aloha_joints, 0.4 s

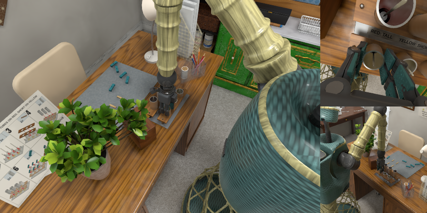R joints 139 3 -3 138 -22 -1 29, 480 -254 90, -1 0 -100, -21 -98 0, 38. Torso joints 646. Base. Camera 296 335 942, 21 -56 -80, -95 -32 -3
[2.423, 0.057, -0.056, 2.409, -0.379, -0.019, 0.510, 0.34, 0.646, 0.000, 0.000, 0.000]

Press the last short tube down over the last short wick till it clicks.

[2.405, 0.053, -0.058, 2.405, -0.377, -0.003, 0.510, 0.00, 0.646, 0.000, 0.000, 0.000]
